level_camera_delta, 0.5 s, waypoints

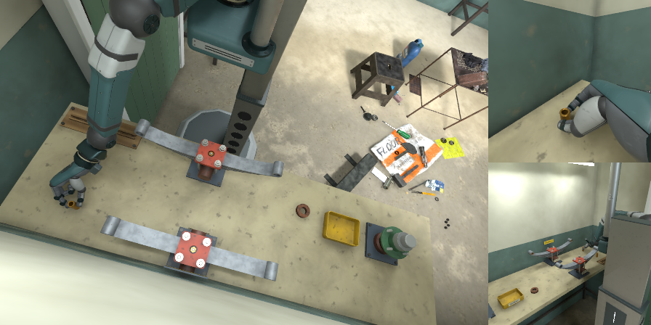R -359 831 161, 10 73 -68, -99 -2 -16, 6, tips 15 31 124, 15 61 126, 7 44 63. Base. Camera 866, 19 91 37, 98 -21 0

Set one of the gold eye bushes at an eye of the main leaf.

R500504500500500500499t500499500i500501500m500500500 B500500500
